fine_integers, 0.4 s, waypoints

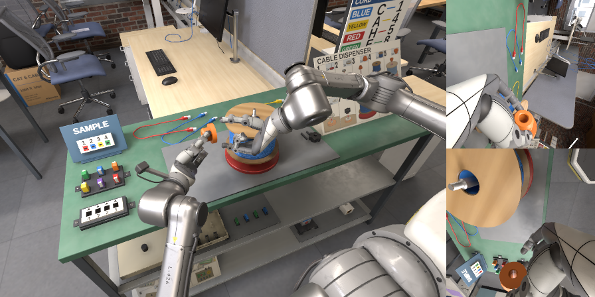R 528 256 1081, 59 81 -4, -9 2 -100, 47, tips 11 7 134, 16 95 136, 6 47 80, -11 44 71. L 544 315 1077, 41 -81 42, -70 1 72, 20, tips 14 -25 134, 17 -74 135, 7 -48 68, -11 -47 60. Base. Camera 31 444 1526, 68 -24 -69, -36 -93 -3
52845,25613,108088,-15241,5654,-4185,4728,1147,739,13439,1594,9490,13592,641,4686,8013,-1086,4385,7084,54367,31453,107704,11936,-1177,10001,2025,1431,-2457,13396,1708,-7373,13521,700,-4831,6820,-1121,-4709,5992,0,0,0

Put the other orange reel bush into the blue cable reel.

54113,28448,107951,-15180,5642,-4164,4417,1147,940,13439,1594,9290,13591,623,4701,7956,-1083,4362,7025,54392,31496,107684,11930,-1178,9995,517,1498,-3786,13149,1861,-5995,13189,702,-4833,6812,-1119,-4714,5991,1,2,-2
